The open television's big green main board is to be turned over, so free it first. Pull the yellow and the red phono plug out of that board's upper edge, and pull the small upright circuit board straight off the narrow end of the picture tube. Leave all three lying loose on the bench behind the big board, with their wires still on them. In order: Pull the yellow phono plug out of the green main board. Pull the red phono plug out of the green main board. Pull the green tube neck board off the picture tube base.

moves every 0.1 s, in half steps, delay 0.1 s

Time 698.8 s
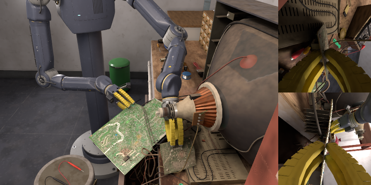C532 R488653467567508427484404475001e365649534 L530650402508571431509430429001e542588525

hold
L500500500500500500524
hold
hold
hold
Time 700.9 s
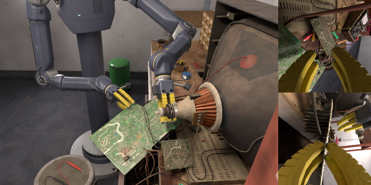C532 R488654467567508427484404475001e365649534 L523634420509571430509430430031e557586538

L464458561
L484478531
L495496506
hold
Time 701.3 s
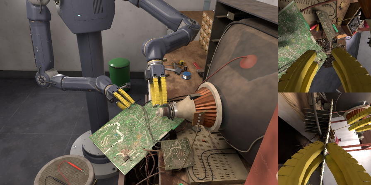C532 R488654467567508427484404475001e365649534 L517625432508571430509430430031e562584543

hold
R500500500500500500524
hold
hold
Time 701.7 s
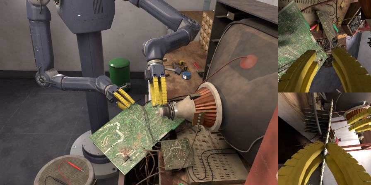C532 R488654467567508426484404475001e365649535 L517625432508571431509430429031e562583543

R500498500
hold
hold
hold
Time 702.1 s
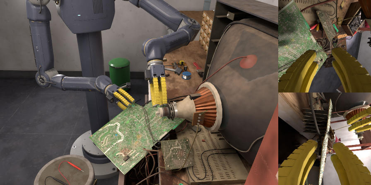C532 R488653467567508426484404475031e365649534 L517625432508571431509430429031e562583543

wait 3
R486498514e481498494
R471496531e461496490
R459496539e448494490
R458496538e447492489
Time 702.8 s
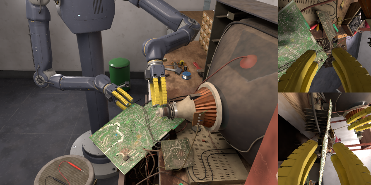C532 R485653470567509427485404475031e361649533 L517625432508571431509430429031e562583543

R449496538e442488482
R444496539e435484474
R438498539e433482480
R439498538e436484498
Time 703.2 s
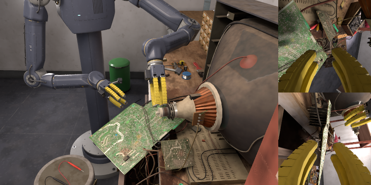C532 R476652478567509427485405474031e349646530 L517625432508571431509430429031e562583543

R461498524
hold
R501498498
hold
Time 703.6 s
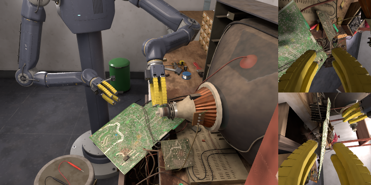C532 R466652484567509427485405474031e340644530 L517625432508571431509430429031e562583543

R500500500
hold
hold
hold
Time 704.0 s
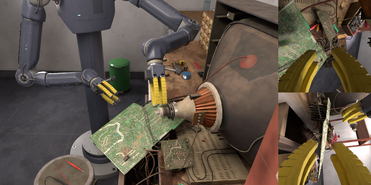C532 R466652484567509427484404475031e340644530 L517625432508571431509430429031e562583543

hold
hold
hold
hold
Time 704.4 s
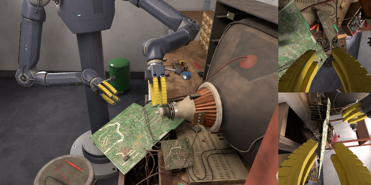C532 R466652484567508427484404475031e340644530 L517625432508571431509430429031e562583543

done
